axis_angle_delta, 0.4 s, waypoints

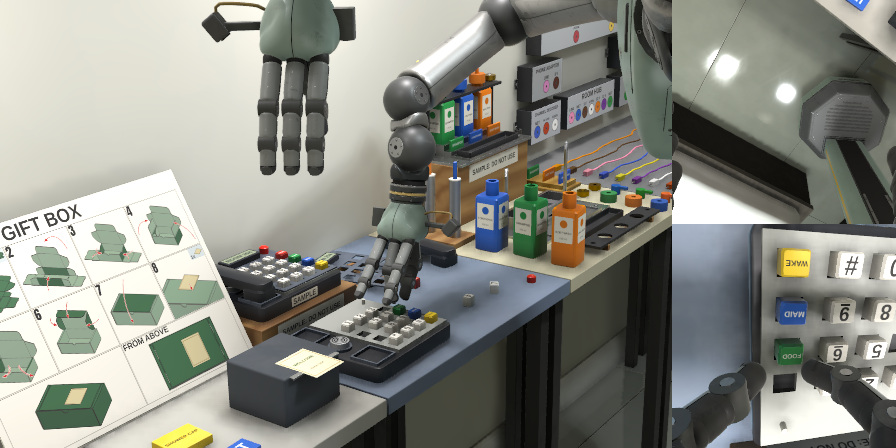R 458 -195 66, 8 21 -98, 34 91 22, 21, tips 0 -21 145, 23 91 138, 0 19 147, -23 96 135. L 480 411 471, 0 0 -100, 0 -100 0, 126, tips 0 76 145, 23 -74 147, 0 -74 147, -23 -74 147. Base. Camera 262 1490 743, 16 -94 -31, -99 -16 -3

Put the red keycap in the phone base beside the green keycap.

right position: -0.6 -15.6 -0.7; rotation: -0.61 0.21 -0.76 6.4; gripper: 2.4; thumb: 0.0 -0.1 0.0; index: 0.0 1.1 -0.9; middle: 0.0 0.1 0.0; ring: 0.0 0.5 -0.5
left position: -0.1 -0.1 0.0; rotation: 0.61 -0.79 0.12 0.1
base: 0.0 0.0 0.0
